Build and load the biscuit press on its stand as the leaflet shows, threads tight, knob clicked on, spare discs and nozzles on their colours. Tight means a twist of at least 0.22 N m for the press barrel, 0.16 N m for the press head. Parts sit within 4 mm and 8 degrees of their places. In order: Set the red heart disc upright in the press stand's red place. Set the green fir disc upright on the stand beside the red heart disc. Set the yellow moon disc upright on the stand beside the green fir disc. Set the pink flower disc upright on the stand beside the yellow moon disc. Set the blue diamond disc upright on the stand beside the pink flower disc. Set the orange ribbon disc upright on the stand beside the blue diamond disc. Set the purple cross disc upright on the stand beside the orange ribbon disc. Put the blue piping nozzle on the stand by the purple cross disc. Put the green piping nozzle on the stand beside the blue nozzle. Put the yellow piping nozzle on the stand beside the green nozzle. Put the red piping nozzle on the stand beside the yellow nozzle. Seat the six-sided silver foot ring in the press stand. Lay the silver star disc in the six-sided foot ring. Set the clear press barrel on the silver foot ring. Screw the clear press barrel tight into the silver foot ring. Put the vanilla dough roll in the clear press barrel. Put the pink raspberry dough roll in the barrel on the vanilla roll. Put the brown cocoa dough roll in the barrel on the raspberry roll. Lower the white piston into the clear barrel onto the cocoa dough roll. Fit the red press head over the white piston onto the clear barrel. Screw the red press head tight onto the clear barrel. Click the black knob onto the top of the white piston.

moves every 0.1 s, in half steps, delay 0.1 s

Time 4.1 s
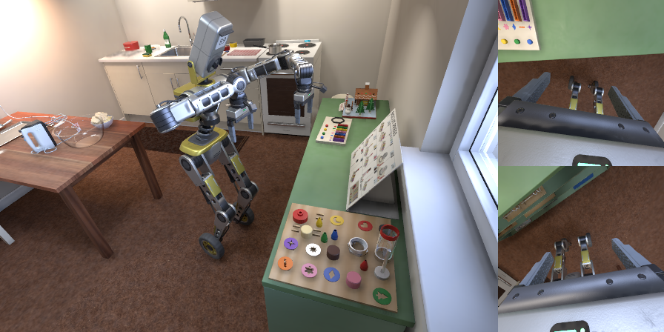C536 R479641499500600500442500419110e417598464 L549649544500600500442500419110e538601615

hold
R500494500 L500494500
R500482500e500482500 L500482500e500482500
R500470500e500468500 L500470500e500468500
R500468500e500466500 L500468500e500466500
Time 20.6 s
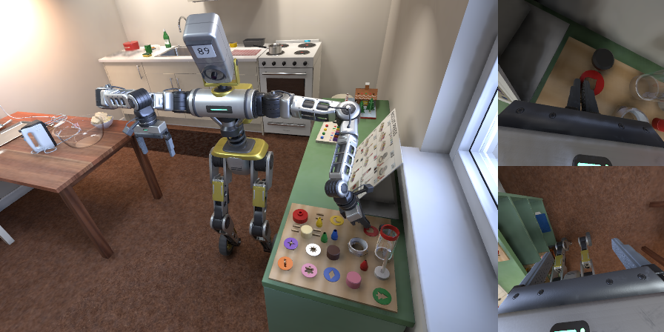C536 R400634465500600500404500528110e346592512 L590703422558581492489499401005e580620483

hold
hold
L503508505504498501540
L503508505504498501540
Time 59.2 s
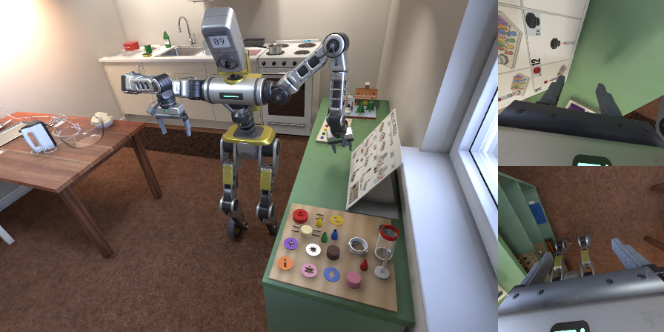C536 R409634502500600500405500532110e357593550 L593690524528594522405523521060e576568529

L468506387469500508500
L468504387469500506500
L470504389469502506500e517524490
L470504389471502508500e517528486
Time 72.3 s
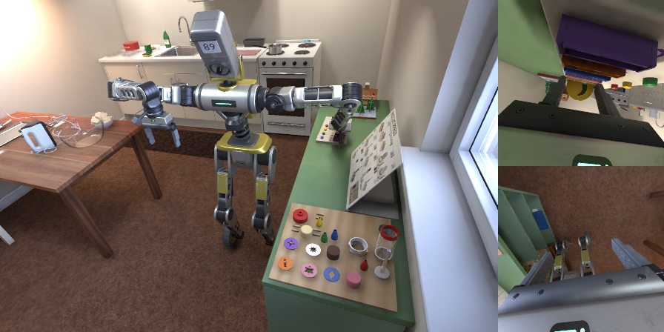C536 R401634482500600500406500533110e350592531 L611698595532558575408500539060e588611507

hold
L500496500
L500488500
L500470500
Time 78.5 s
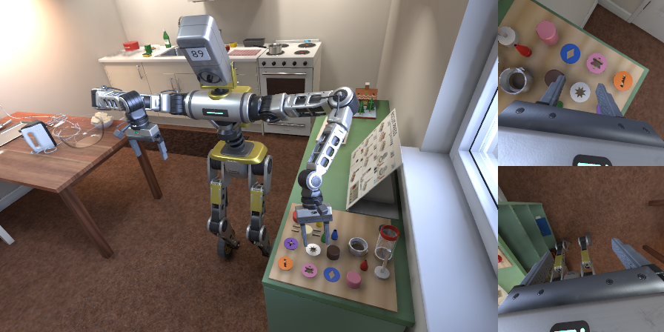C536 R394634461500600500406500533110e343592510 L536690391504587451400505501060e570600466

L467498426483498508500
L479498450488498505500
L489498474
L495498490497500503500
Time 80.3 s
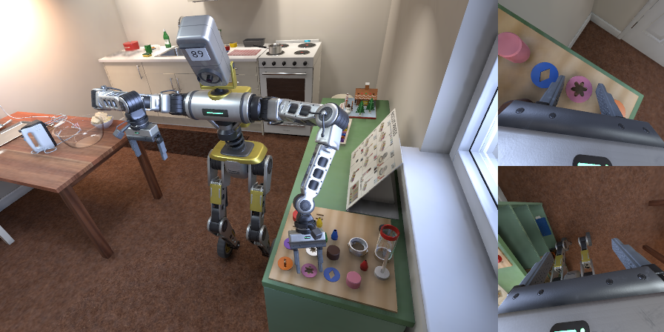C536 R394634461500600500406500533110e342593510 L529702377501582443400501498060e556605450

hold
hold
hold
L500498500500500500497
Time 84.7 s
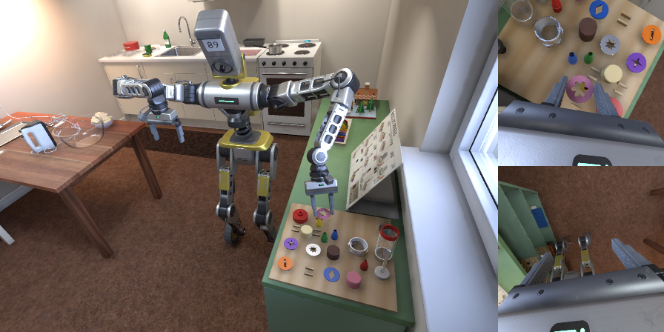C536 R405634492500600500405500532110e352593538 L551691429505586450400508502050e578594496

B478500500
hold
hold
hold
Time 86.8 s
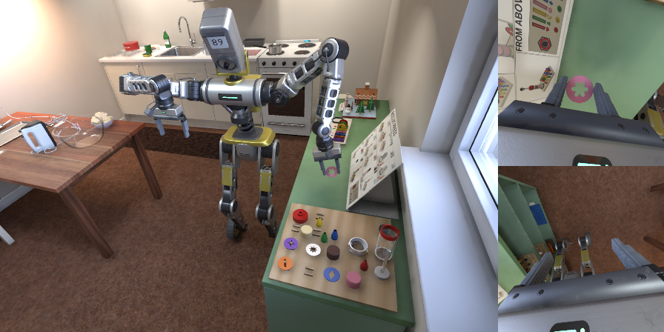C536 R407634499500600500405500532110e356593548 L573691490524597491407526525050e571570515

L537498609532504491500
L537498609531504492500
L539498611531504492500
L539496611531502492500
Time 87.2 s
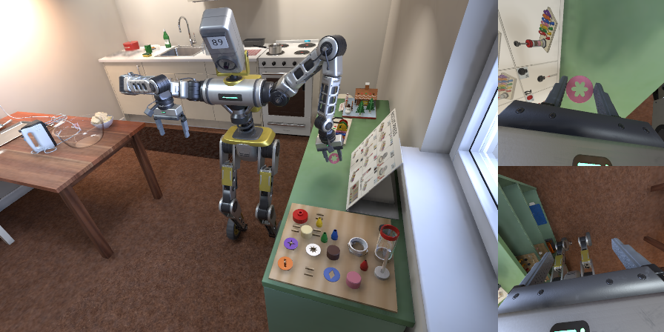C536 R407634499500600500405500532110e356593548 L581691513530595512409525534050e568567516

L537496609533502493500
L537496609533502493500
L537496609533500495500
L539496611532496497500e513538468
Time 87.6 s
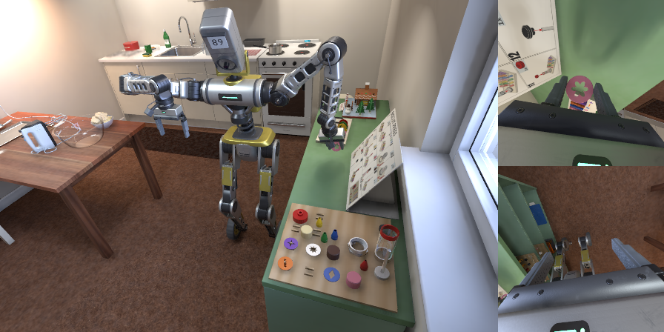C536 R407634499500600500405500532110e356593548 L589690537535588533411520541050e569570512

L537494611532494499500e516544467
L535494608532494499500
L536494606532496499500
L534494606532496499500
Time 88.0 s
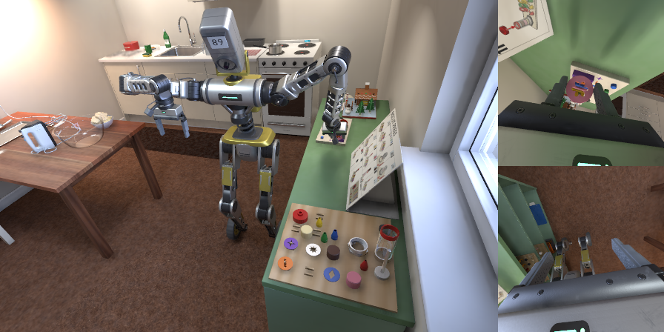C536 R408634499500600500405500532110e356592548 L597689561535577554410512542050e573579507

L533494603532494499500
L530494592527494500500
L524494574521496500500
L516496546515498500500
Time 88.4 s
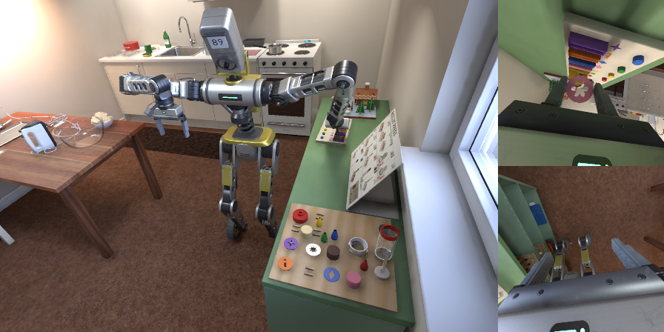C536 R408634499500600500405500532110e356593548 L604688583533563571408502540050e581592506

L508498523509500498500
hold
hold
hold
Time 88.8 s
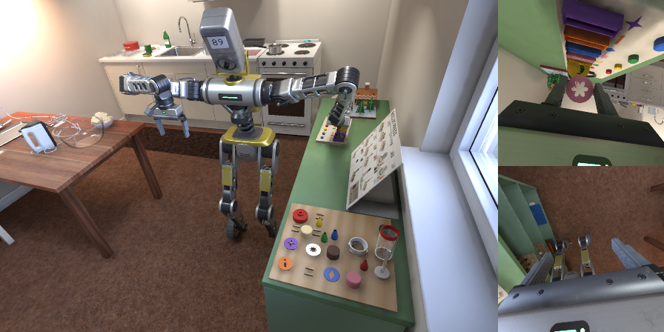C536 R408634499500600500405500532110e356593548 L607687589533557575408500540050e583596507

hold
L500500500
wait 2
L502506499
L507514498
L509524496502500501500
L509528496
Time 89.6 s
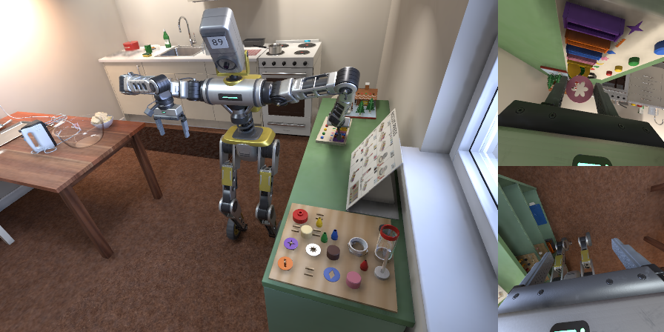C536 R408634499500600500405500532110e356593548 L607688589533557575408500540050e584597507

L507528498
L503526497
L500524500
L500520500
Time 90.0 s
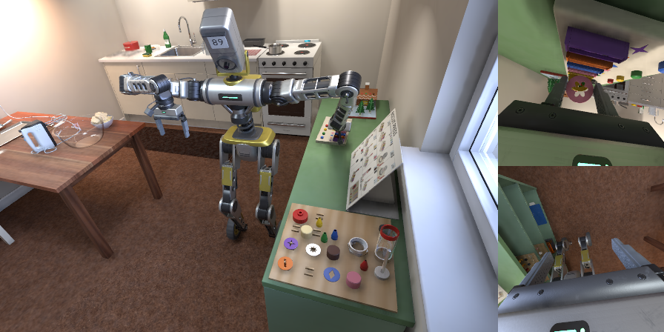C536 R408634499500600500405500532110e356593548 L609694589532557576408500539050e586602509

L500514500
L501508498
hold
hold
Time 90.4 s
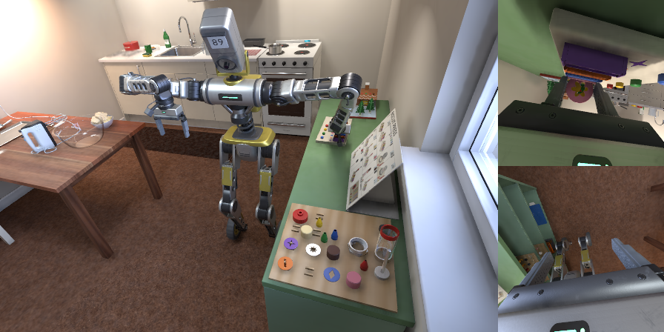C536 R408634499500600500405500532110e356593548 L609697589532557576408500540050e587604511

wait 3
L500502500
hold
hold
L500500500
hold
L500500500500500500510
hold
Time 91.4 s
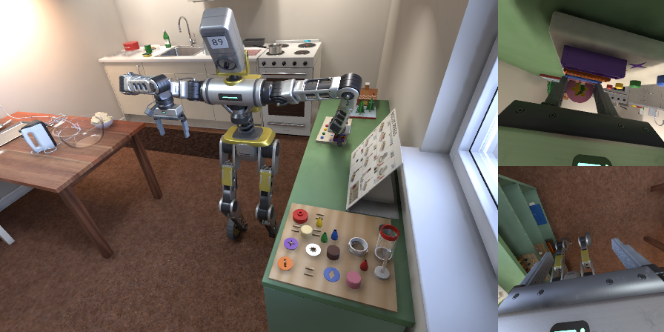C536 R408634499500600500405500532110e356593548 L609698588533557576408500540050e587604511

hold
hold
hold
L500492500
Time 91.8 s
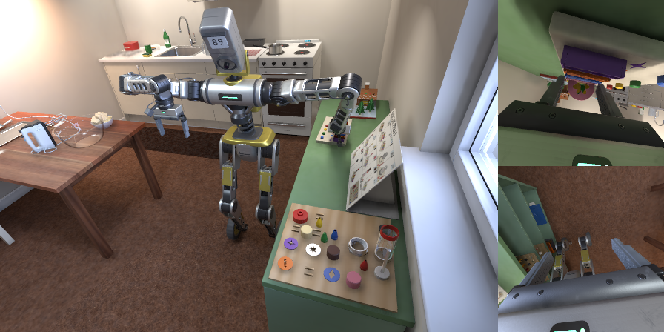C536 R408634499500600500405500532110e356593548 L609698588533557576408500540060e587604511

L500482500
L500462500
L499446498
L494446484495498494500
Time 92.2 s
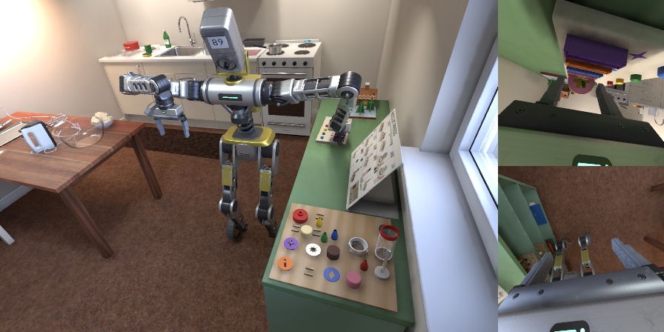C536 R408634499500600500405500532110e356593548 L609694588533557576408500540060e586601509

L490456470489494488500
L485474452484490485500
L480492438478486481500
L478500431478486477500
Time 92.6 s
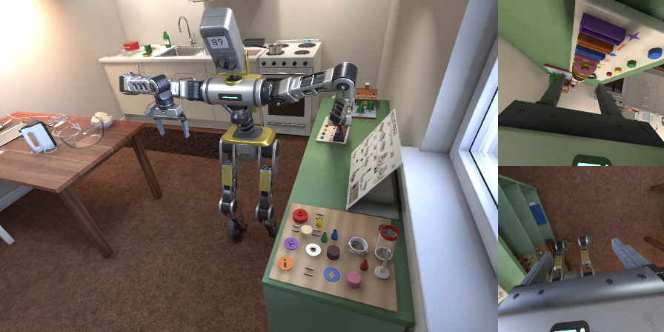C536 R408634499500600500405500532110e356592548 L607684582534560573407509536060e579591504

L478500431476486476500
L478502431476486476500
L478502431475486478500
L481502430477486479500
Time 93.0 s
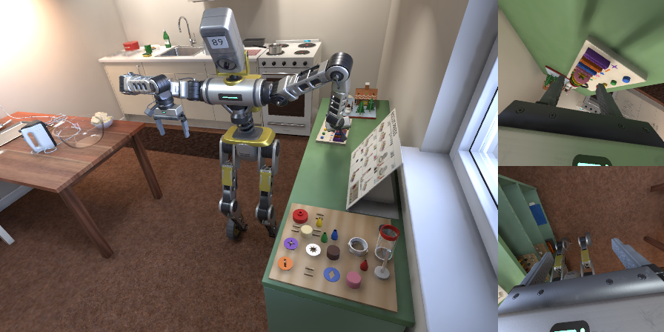C536 R408634499500600500405500532110e356592548 L602684567538566565408531522060e573581504

L479502429475484480500
L478500431475482480500
L478500431474482482500
L479502429474482482500
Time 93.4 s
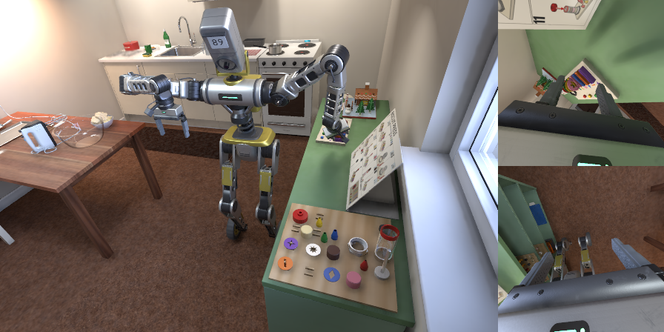C536 R408634499500600500405500532110e356592548 L598684554541571558411546506060e569575506

L479502429474482482500
L479500429474482482500
L478500427474482482500e507490521
L478500427473482484500e517496528
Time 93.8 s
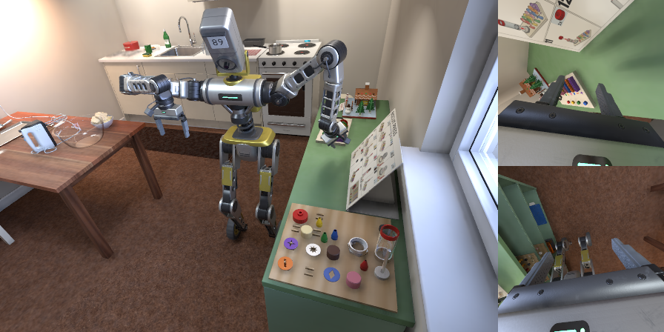C536 R408634499500600500405500532110e356592548 L593684536544576548420558482060e567571508

L479502429473482486500e515500519
L478502431473480486500
L479500429473480486500
L479500429472480488500
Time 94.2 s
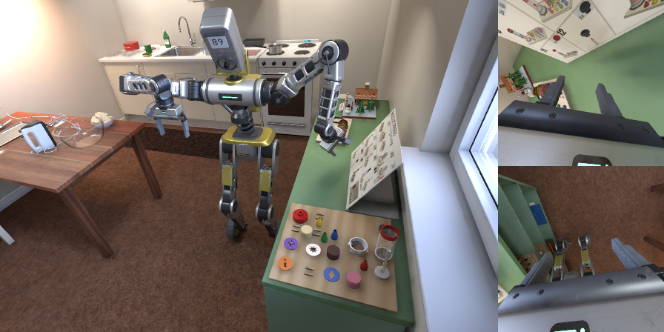C536 R408634499500600500405500532110e356592548 L588684521547579539432561459060e570570512

L479500429472480488500
L479500429472480488500
L478500431474480488500
L478500431474480488500e495514480
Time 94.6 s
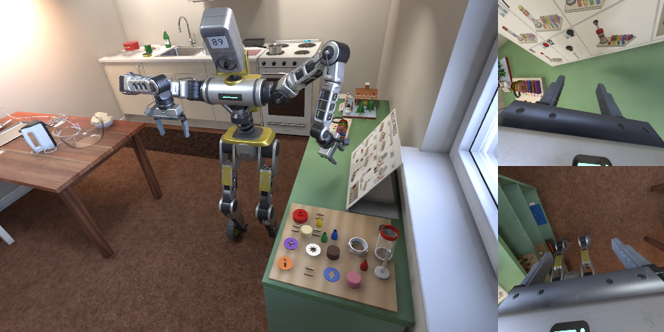C536 R408634499500600500405500532110e356592548 L583684506550582530445556438060e571572511

L477500429472480490500e494512477
L477500429471478492500e495514480
L479500429473478492500e496514478
L478500431473480492500
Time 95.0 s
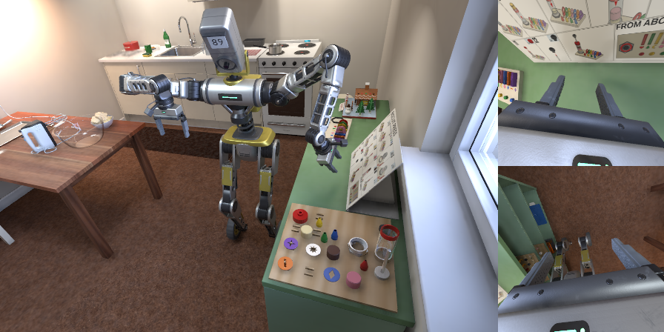C536 R408634499500600500405500532110e356592548 L578684490552583521461545420060e570575506

L478500431471480492500
L478500431473480494500
L481498436474482495500
L487498452481486494500
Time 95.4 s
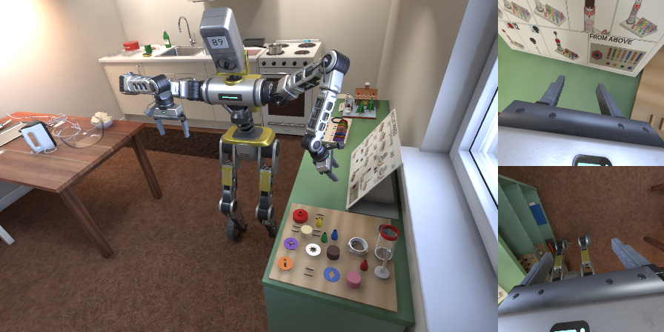C536 R408634499500600500405500532110e356592548 L573684475554583513477529407060e568579501

L490500470488490497500
L496500486
L499500496498500499500
hold
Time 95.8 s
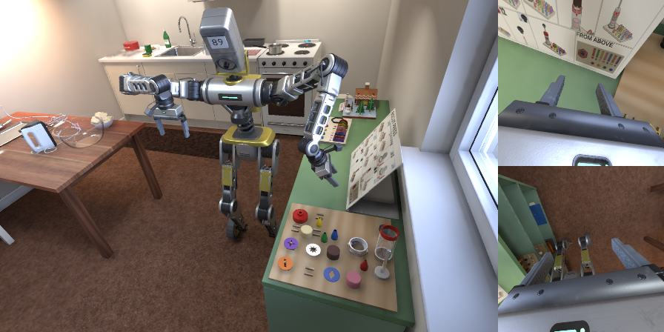C536 R408634499500600500405500532110e356592548 L571684468555583509485521403060e566580497

hold
B501500500
B505500500
B513500500
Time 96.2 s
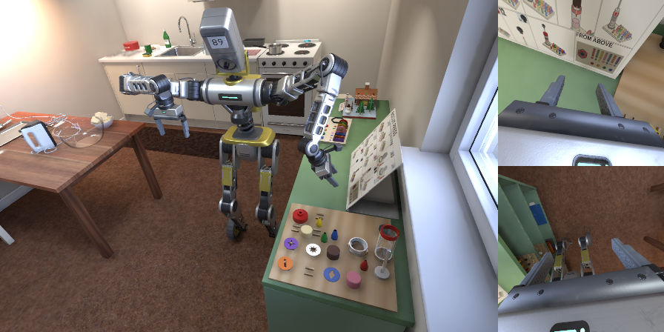C536 R408634499500600500405500532110e356592548 L571684468556583509485520403060e566580497

B523500499
B533500499
B541500499
B548500499
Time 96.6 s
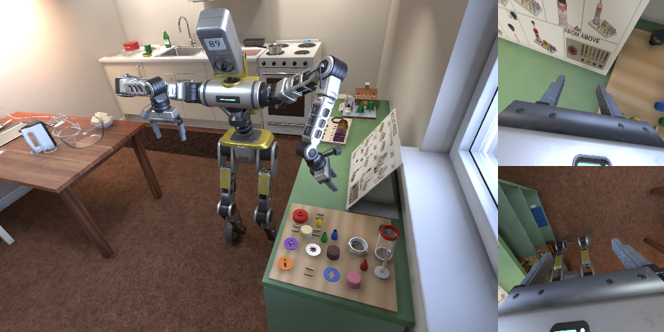C536 R405634493500600500405500532110e353592539 L569684462555583508485520403060e563580489

B554500498
B560500498
B565500498
B568500498
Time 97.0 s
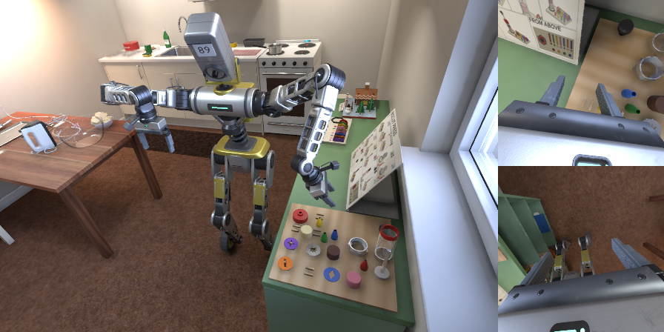C536 R397634469500600500406500533110e345592518 L560684437555583508484520403060e555580467

B569500498
B569500498
B568500498
B566500498
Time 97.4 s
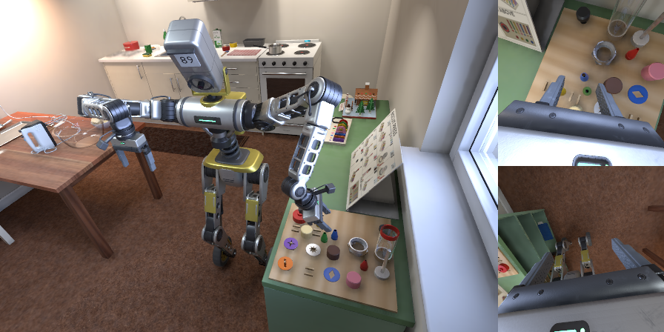C536 R386634442500600500406500534110e335592491 L549684409556583508484520403060e545580438

B563500499
B558500499
B552499499
B544499498
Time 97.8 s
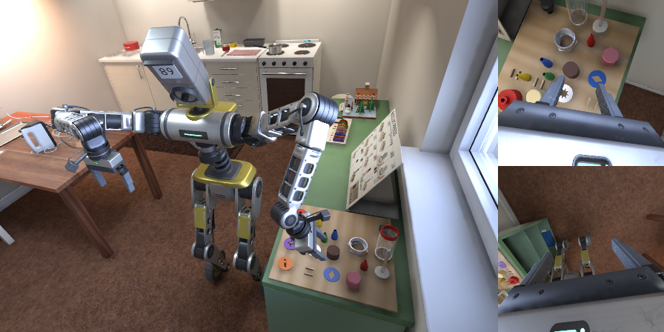C536 R377634416500600500406500534110e326592466 L540684382556583508483520404060e535580412

B537500499
B528501499
B519500499
B510500500
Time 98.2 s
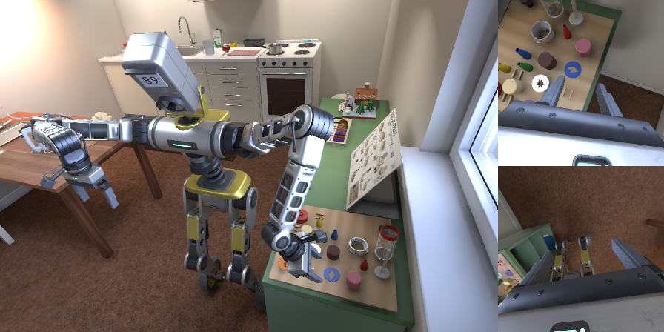C536 R371634402500600500406500534110e320592450 L534684367556583508483520404060e529580396

hold
hold
hold
hold
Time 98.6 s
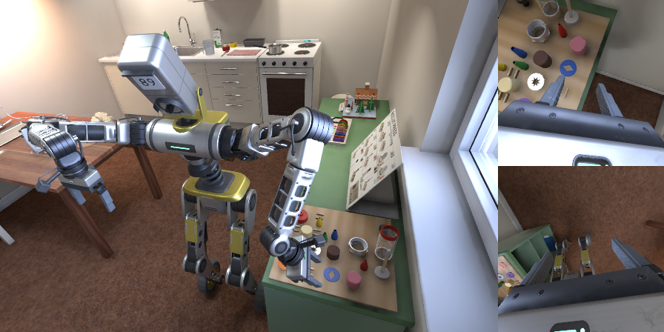C536 R370634398500600500406500534110e319592448 L533684364556583508483520404060e528580393

L502500501
L512506508496496499500
L526512518490492499500
L545522530484486497500
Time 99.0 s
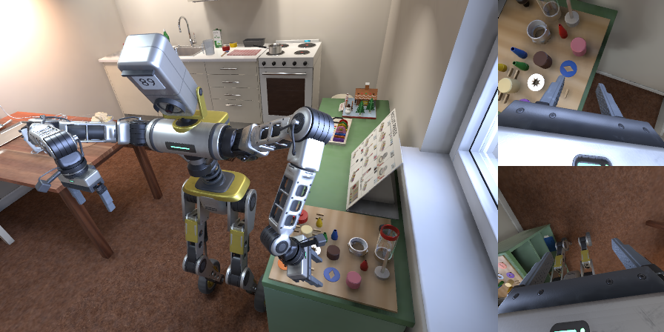C536 R370634398500600500406500534110e319592448 L533684364556583508483520403060e529580394

L561528541478480496500
L559528540478480498500
L547522530482484499500
L530512517490490499500
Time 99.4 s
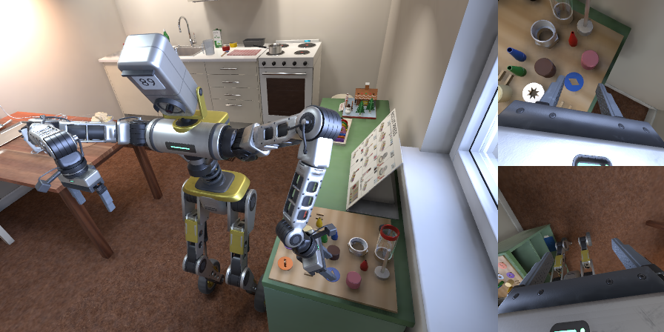C536 R370634398500600500406500534110e319593448 L545690372557582503497506400060e535581399

L514506508494496498500
hold
hold
hold
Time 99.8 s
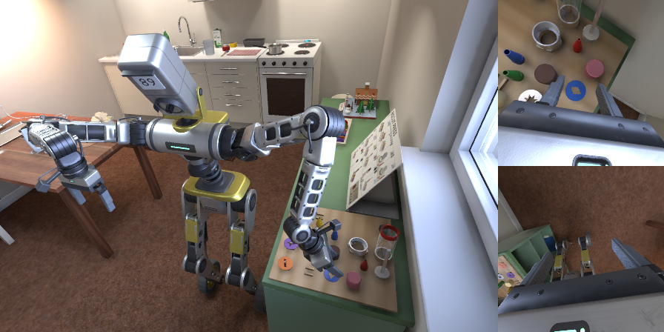C536 R370634398500600500406500534110e319593448 L549692375557582501501500400060e537582401

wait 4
L502500501
hold
hold
L500500500
hold
hold
L499508502
L498516501
L495528503
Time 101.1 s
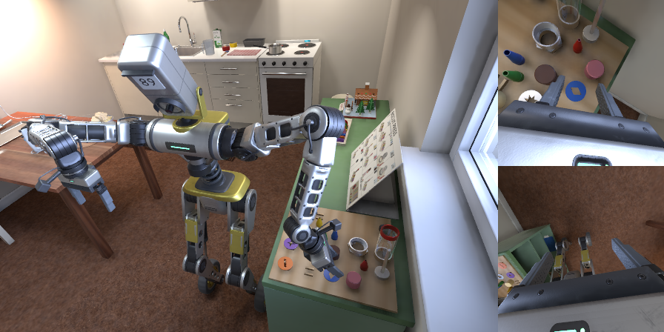C536 R370634398500600500406500534110e319592448 L550692375557582501501500400060e537582400

L495538503
L495544503e511540484
L498540501
L499530502
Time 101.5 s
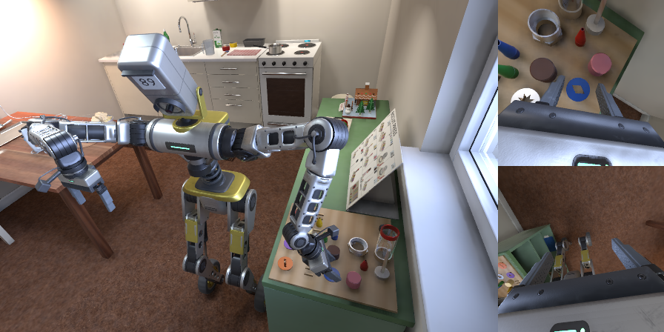C536 R370634398500600500406500534110e319592448 L549698375557582501501500400060e539590398

L500518500500500500500
L500510500
hold
L498504499
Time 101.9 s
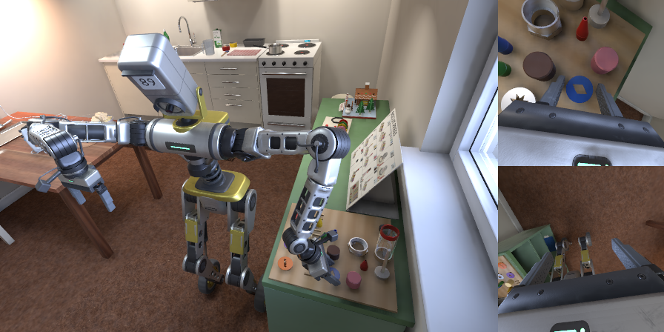C536 R370634398500600500406500534110e319592448 L549704375558582501502500400059e541594397

L500504500500500500497
hold
L500504500501500502497
hold
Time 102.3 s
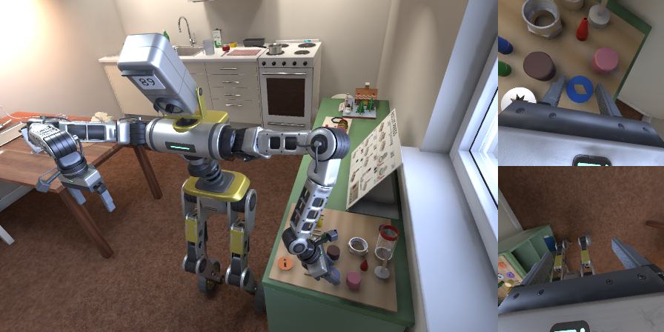C536 R370634398500600500406500534110e319592448 L549704376558581501502500400057e541595396

L500504500499500502497
L500504500500500500500
L499504502502500501497
hold
